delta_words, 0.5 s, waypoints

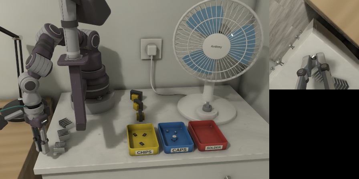R -248 432 532, 0 100 0, -87 0 50, 10. Camera 1263, 0 44 90, 100 0 0

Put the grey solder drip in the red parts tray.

R up 3 tipaway 0 close 2
